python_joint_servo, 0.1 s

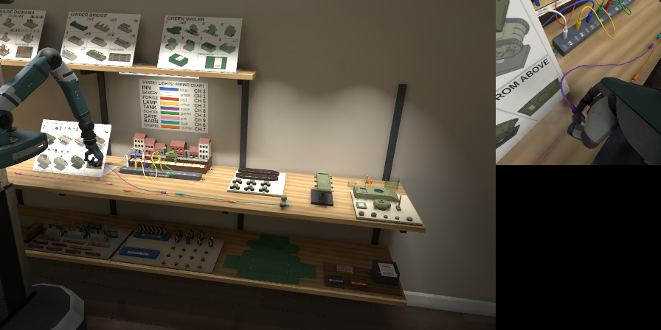R joints -63 42 120 12 59, 215 387 86, -56 2 -82, 82 11 -56, 1, tips 18 35 106, 18 58 107, 7 45 65. Torso joints 787. Base. Camera 1300 -1373 822, -12 93 -35, 99 15 4
arm.servo_j([-1.100, 0.736, 2.102, 0.208, 1.024])
arm.gripper.move(0.001)
arm.move_thumb(0.018, 0.035, 0.106)
arm.move_index(0.018, 0.058, 0.107)
arm.move_middle(0.007, 0.045, 0.065)
torso.move(0.787)
base.move(0.000, 0.000, 0.000)

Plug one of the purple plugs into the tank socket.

arm.servo_j([-1.072, 0.750, 2.101, 0.083, 0.748])
arm.gripper.move(0.000)
arm.move_thumb(0.018, 0.040, 0.104)
arm.move_index(0.019, 0.054, 0.105)
arm.move_middle(0.007, 0.044, 0.063)
